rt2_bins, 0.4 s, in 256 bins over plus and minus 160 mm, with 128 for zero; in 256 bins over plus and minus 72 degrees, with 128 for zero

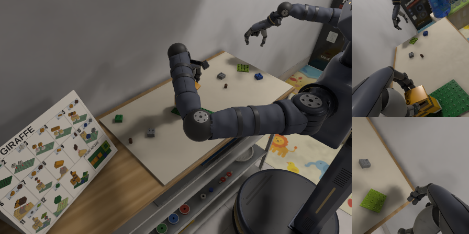R 570 -338 132, 1 0 -100, 91 42 0, 60, tips 15 9 124, 23 84 125, 6 84 125, -10 40 66, -22 39 59. L 533 214 177, 0 0 -100, -24 97 0, 26, tips 15 -26 124, 23 -66 126, 6 -67 125, -10 -43 56, -22 -42 51. Camera -72 937 889, 50 -51 -70, -71 -70 0

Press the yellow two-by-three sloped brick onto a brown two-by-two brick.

0 128 128 128 128 128 128 95 128 128 128 128 128 128 128 128 128 128 128 128 128 128 128 127 129 125 128 128 129 225 128 128 128 128 128 128 128 128 128 128 128 128 128 128 128
